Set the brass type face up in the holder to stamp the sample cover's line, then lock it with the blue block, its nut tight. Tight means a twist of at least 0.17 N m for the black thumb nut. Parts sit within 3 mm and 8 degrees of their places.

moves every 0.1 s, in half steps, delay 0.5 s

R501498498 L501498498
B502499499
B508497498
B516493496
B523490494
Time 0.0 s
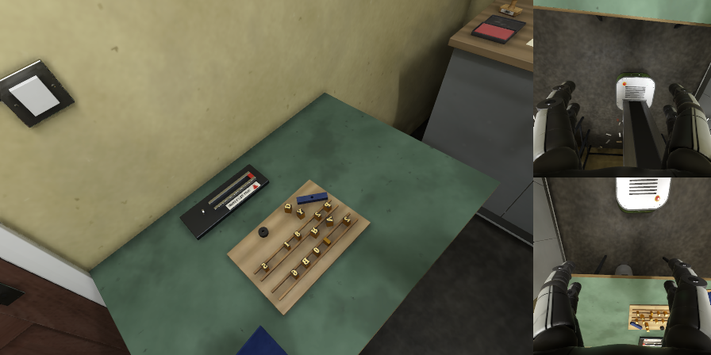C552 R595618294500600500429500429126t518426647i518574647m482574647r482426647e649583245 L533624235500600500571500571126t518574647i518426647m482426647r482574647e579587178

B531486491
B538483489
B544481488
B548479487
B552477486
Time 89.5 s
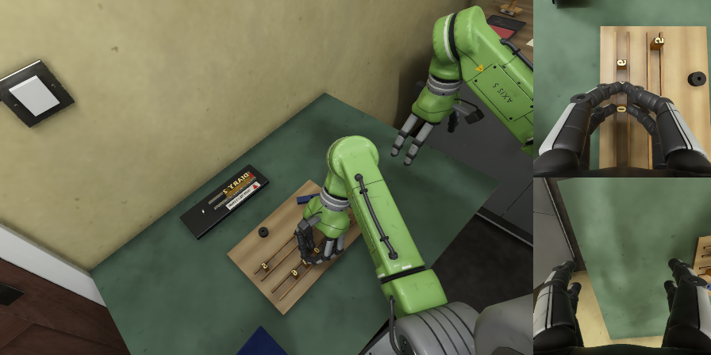C552 R571643377500600500418500443126t518426647i518574647m482574647r482426647e614608320 L500666322466589470434500575000t518506647i518493647m482485646r482514647e538617266

L491448503
L475444518
L449454536
L423472556
L401488573
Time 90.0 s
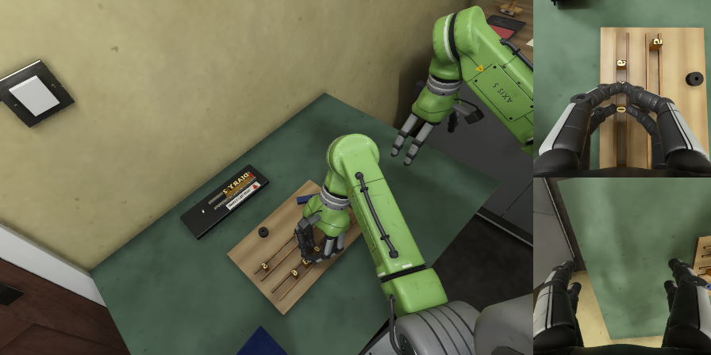C552 R571643377500600500418500443126t518426647i518574647m482574647r482426647e614608320 L500664322466589470434500575000t518505645i518495645m482486646r482513646e538616266

L390494583
L385496587
L386498584
L387498582
L394500577
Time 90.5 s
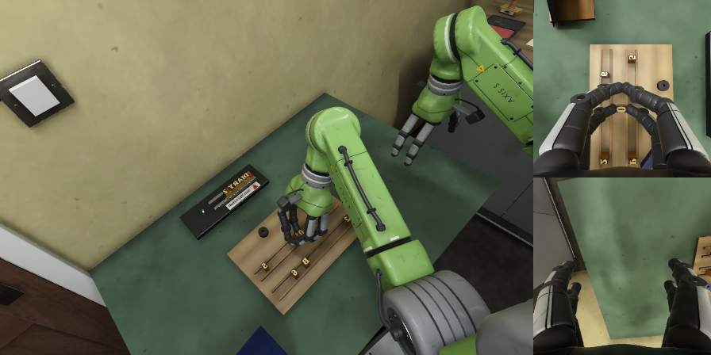C552 R571643377500600500418500443126t518426647i518574647m482574647r482426647e614608320 L492653327467589470434501575000t518505645i518495645m482485646r482513646e534609276

L407506570
L421512559
L443514542
L467512527
L487510511505502502500
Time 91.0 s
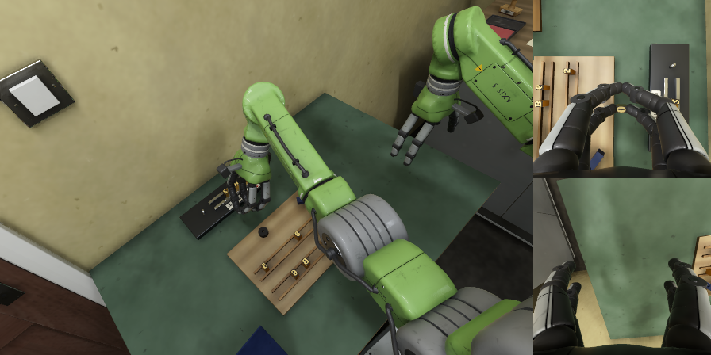C552 R571643377500600500418500443126t518426647i518574647m482574647r482426647e614608320 L460653351467589468433503575000t518505645i518495645m482486646r482513646e516603302

hold
hold
L502498499
hold
hold
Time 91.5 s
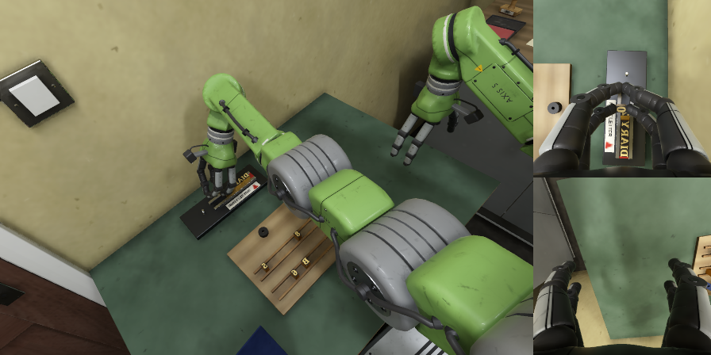C552 R570643377500600500418500443126t518426647i518574647m482574647r482426647e615608320 L441656364467589468434502575000t518505645i518495645m482486646r482513646e502589318

hold
hold
L502508495
L501520496501498502500
L501524496
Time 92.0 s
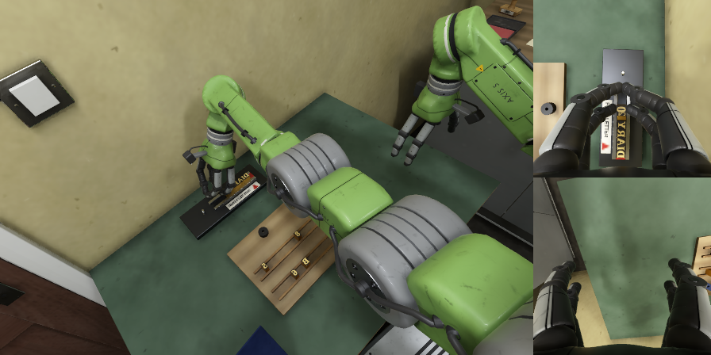C552 R571643377500600500418500443126t518426647i518574647m482574647r482426647e615608320 L441657365466589470434500575000t518505645i518495645m482486646r482513646e502589318

L501522497
L503518497
L504512499e495498508
L507506502
L510500503
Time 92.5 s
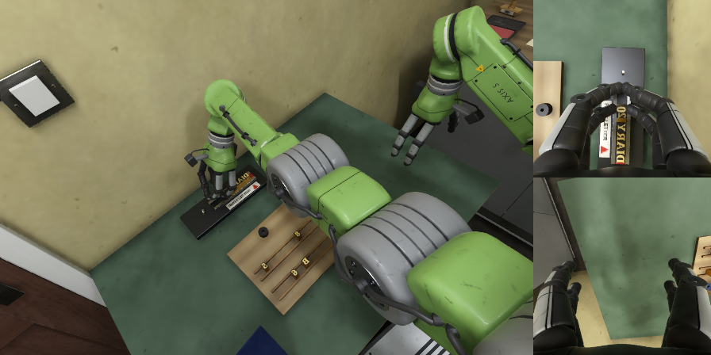C552 R571643377500600500418500443126t518426647i518574647m482574647r482426647e615608320 L440660365466589470434500575000t518505645i518495645m482486646r482513646e502590318

hold
hold
hold
Lt500492495i500514492m500517493r500483492
Lt500501498i500503497m500508497r500492496
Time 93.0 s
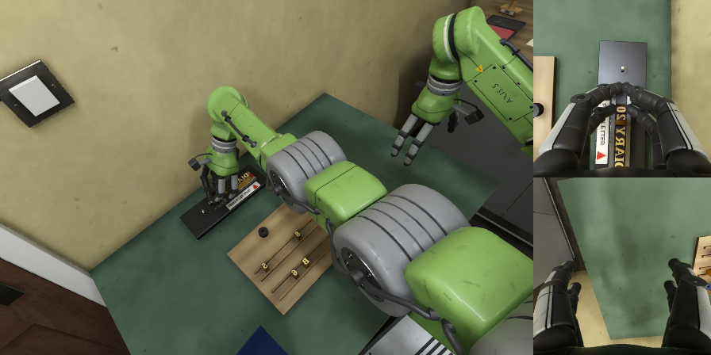C552 R571643377500600500418500443126t518426647i518574647m482574647r482426647e615608320 L441664365466589470434500575000t518505645i518495645m482485646r482513646e501590319

Lt500511501i500490501m500498500r500503500
Lt500513502i500485502m500495501r500507501
Lm500495501r500507501
Lm500496501
Lm500497500
Lr500500499
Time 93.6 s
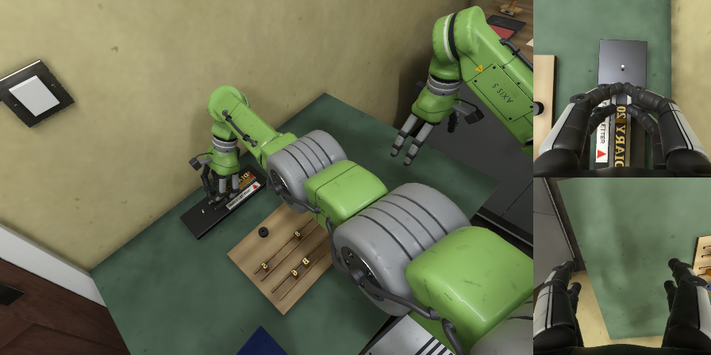C552 R571643377500600500418500443126t518426647i518574647m482574647r482426647e614608320 L441664366466589470434500575000t518507645i518495645m482485646r482513646e501589320

L503492497m500499500r500499500
L503484497m500501500
L509472495
L517460489499500498500
L536460482
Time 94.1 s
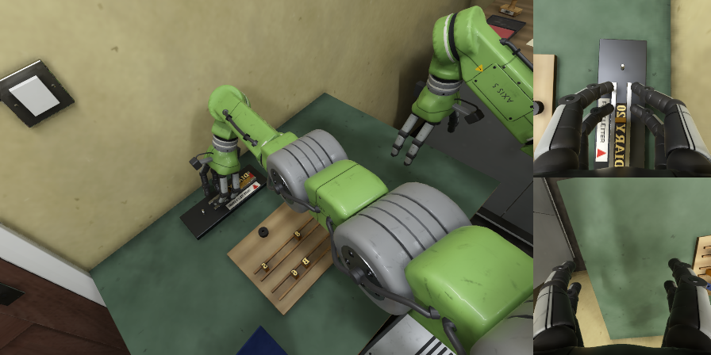C552 R571643377500600500418500443126t518426647i518574647m482574647r482426647e614608320 L441664366466589470434500575023t518519647i518480647m482480647r482521647e502589320

L563472475
L593486464499498498500
L615494458
L627500456499498498500
L632502454499498498500
